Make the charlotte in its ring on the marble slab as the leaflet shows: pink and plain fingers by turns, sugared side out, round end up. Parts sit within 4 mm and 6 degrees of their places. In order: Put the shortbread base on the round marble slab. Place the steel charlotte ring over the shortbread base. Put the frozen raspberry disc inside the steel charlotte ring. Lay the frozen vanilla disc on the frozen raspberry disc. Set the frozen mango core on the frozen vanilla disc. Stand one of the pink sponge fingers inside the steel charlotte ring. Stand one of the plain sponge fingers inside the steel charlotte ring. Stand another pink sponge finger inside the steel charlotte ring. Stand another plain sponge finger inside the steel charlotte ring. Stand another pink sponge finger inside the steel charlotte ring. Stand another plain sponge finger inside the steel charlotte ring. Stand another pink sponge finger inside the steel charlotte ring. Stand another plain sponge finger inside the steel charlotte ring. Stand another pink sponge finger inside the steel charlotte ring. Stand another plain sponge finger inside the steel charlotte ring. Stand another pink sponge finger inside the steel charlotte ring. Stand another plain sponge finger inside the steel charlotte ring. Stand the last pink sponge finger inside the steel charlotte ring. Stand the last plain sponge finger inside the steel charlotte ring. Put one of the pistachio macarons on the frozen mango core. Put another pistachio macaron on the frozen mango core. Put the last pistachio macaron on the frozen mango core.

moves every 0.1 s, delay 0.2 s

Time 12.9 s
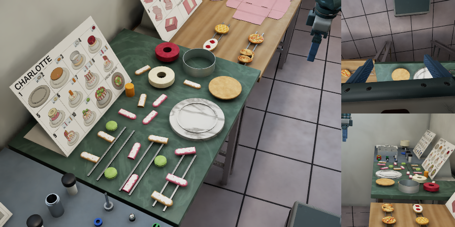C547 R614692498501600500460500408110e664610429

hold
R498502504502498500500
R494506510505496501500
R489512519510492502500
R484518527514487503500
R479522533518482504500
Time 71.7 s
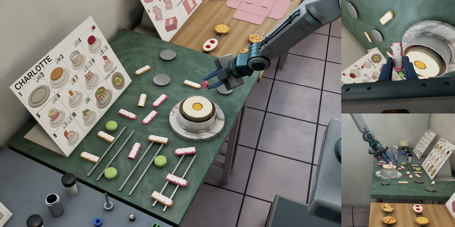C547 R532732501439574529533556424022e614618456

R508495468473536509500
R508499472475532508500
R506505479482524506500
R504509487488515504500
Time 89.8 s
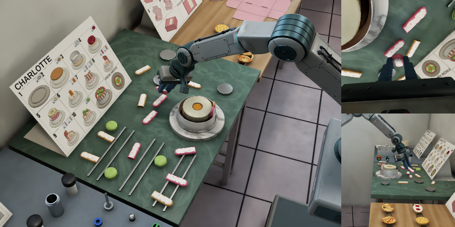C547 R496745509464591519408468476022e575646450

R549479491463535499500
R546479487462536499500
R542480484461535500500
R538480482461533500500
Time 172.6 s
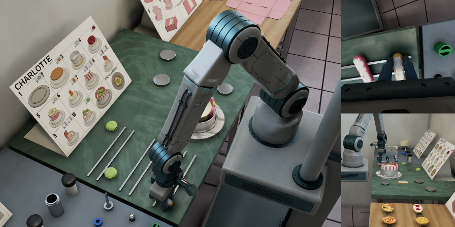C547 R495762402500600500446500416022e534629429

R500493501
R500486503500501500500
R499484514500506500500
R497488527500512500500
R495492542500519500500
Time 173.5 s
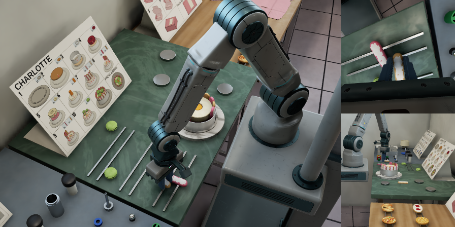C547 R494755418500600500428500431022e539623438

R492500567501529500500
R492502567501530500500
R492503565500529500500
R493504561500527500500
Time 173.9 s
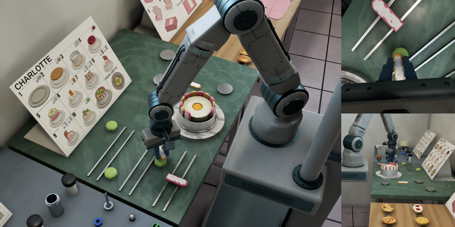C547 R491754444500600500406500466022e538622448

R494504554500524500500
R495505540501518500500
R497505527501512500500
R499504513501506500500
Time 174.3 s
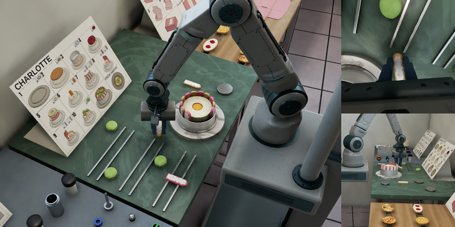C547 R489756469500600500400500504022e534623457

hold
R500500500
hold
R500501500
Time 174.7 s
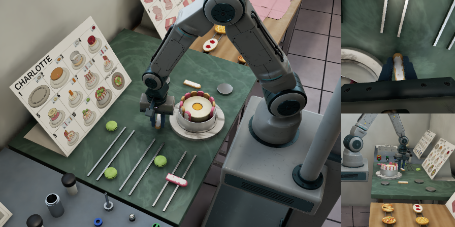C547 R488757476500600501401500515022e532624460

R500506500499500500500
R500511500
R499512501499500500500
R499510500
R500507500
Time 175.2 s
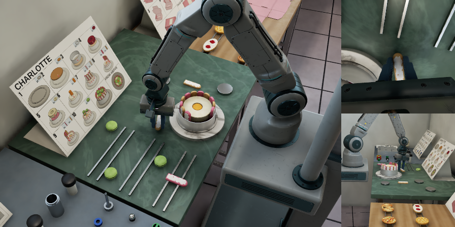C547 R488760476500600500401500515022e530626460

R500505500
R500503500
hold
hold
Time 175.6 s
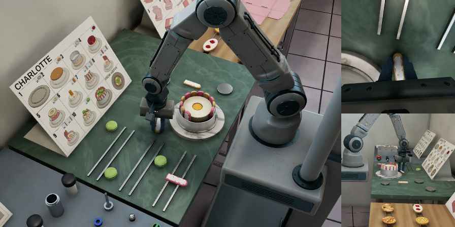C547 R488763476500600499401500515022e528627461

hold
R500500500500500500504
hold
hold
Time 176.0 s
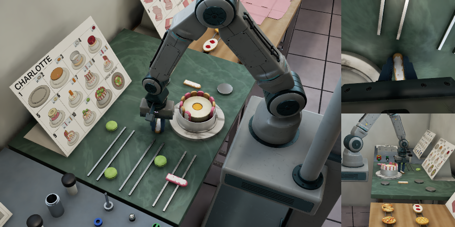C547 R488763476500600499401500515024e527628461

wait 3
R500492500
R500485500500500500505
R501484501503500500500
R501489501507500499500
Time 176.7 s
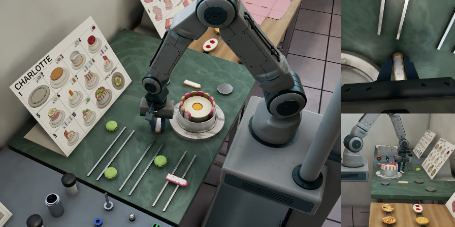C547 R488762476500600499401501515026e528627461

R500495500511500498500
R500498500513500498500
R500500501512500498500
R500500501509500499500
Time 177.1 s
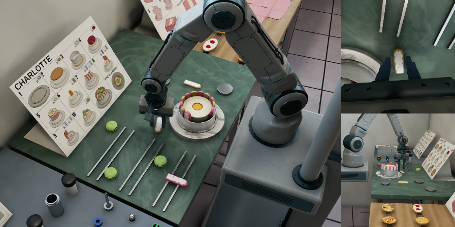C547 R488758477502599510401501515031e531625454

R500501501505500500500
hold
hold
hold
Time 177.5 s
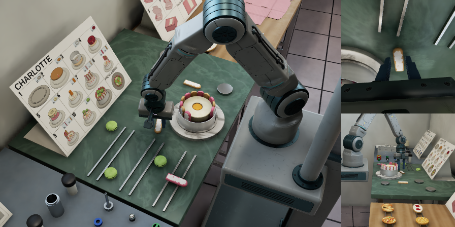C547 R488758477503598521401500515031e530627444

R500506500
R500512500
R499514500
R499511500
R500506500
